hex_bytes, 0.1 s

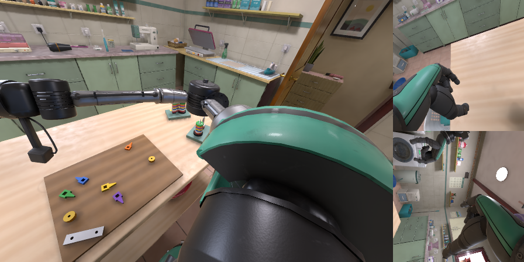R -463 172 178, -91 35 22, -38 -49 -79, 72, tips 15 -12 123, 15 105 124, 6 43 75, -10 40 66, -21 39 60. L -575 294 -112, 12 97 22, 87 0 -49, 31, tips 15 -15 124, 15 -79 125, 6 -44 74, -10 -40 66, -21 -39 60. Base. Head -61 36. Camera 1295, 8 63 77, 99 -12 0

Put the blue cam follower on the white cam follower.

8416E589899292BA0640F800800800800800800800800800800800800800800800800800800800800800ACC800800800800800800800800800800800800800800800800800800800800
